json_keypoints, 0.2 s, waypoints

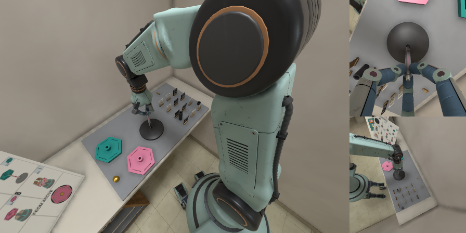R 428 132 1037, 0 0 -100, 89 46 0, 6, tips 0 -11 146, 11 5 146, -9 6 146. Base. Camera 38 176 1498, 52 -27 -81, -46 -89 0
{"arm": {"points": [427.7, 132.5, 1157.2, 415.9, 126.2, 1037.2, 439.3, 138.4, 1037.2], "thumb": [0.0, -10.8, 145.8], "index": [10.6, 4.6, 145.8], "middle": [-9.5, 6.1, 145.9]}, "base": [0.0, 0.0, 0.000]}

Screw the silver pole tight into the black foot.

{"arm": {"points": [427.8, 132.2, 1158.0, 418.9, 136.3, 1038.0, 437.3, 128.4, 1038.0], "thumb": [0.0, 0.4, 139.9], "index": [-5.6, -2.1, 136.7], "middle": [5.9, -3.8, 135.9]}, "base": [-0.1, 0.4, 0.000]}
